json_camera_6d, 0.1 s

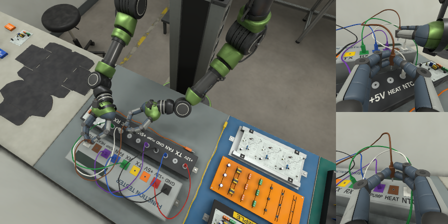R -283 99 653, -30 90 -33, -95 -29 9, 5, tips 0 -10 143, 12 12 146, -12 11 146. L -158 62 714, -78 59 -20, -62 -70 35, 5, tips 0 11 143, 12 -11 146, -12 -11 146. Base. Camera 796, -1 -42 -91
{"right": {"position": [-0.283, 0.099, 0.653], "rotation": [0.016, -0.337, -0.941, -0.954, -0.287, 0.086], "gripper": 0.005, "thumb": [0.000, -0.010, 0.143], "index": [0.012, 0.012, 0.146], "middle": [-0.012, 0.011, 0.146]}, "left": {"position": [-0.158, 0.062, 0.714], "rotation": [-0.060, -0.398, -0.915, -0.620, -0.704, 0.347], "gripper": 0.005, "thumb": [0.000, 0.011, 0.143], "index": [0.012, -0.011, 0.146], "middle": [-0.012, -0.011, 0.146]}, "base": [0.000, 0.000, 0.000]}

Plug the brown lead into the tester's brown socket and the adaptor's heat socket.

{"right": {"position": [-0.285, 0.116, 0.672], "rotation": [0.007, -0.330, -0.944, -0.946, -0.308, 0.101], "gripper": 0.000, "thumb": [0.000, 0.011, 0.132], "index": [0.012, -0.008, 0.137], "middle": [-0.012, -0.008, 0.137]}, "left": {"position": [-0.164, 0.078, 0.742], "rotation": [-0.080, -0.380, -0.922, -0.648, -0.683, 0.338], "gripper": 0.000, "thumb": [0.000, -0.019, 0.124], "index": [0.012, 0.017, 0.130], "middle": [-0.012, 0.017, 0.131]}, "base": [0.000, 0.000, 0.000]}
